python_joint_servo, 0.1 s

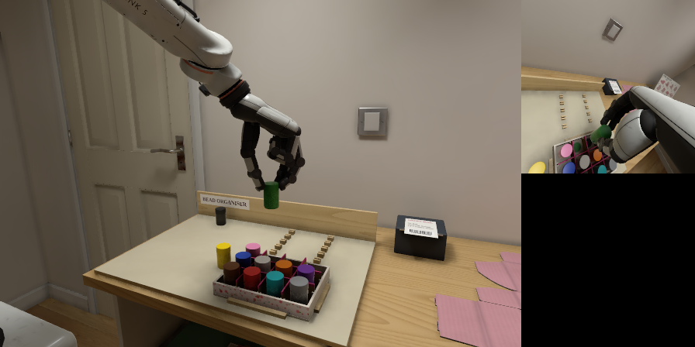R joints 15 4 115 -44 38 44, 596 -198 239, -1 -1 -100, 71 -70 0, 25, tips 21 41 176, 33 88 178, 9 88 178, -15 61 79, -31 59 72. Torso joints 525. Base. Camera -26 -471 410, 88 42 -22, 43 -90 -2
arm.servo_j([0.268, 0.076, 2.002, -0.766, 0.661, 0.768])
arm.gripper.move(0.025)
arm.move_thumb(0.021, 0.041, 0.176)
arm.move_index(0.033, 0.088, 0.178)
arm.move_middle(0.009, 0.088, 0.178)
arm.move_ring(-0.015, 0.061, 0.079)
arm.move_little(-0.031, 0.059, 0.072)
torso.move(0.525)
base.move(0.000, 0.000, 0.000)

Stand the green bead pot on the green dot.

arm.servo_j([0.268, 0.071, 1.996, -0.761, 0.671, 0.755])
arm.gripper.move(0.010)
arm.move_thumb(0.024, 0.065, 0.169)
arm.move_index(0.031, 0.074, 0.173)
arm.move_middle(0.008, 0.076, 0.173)
arm.move_ring(-0.014, 0.062, 0.079)
torso.move(0.500)
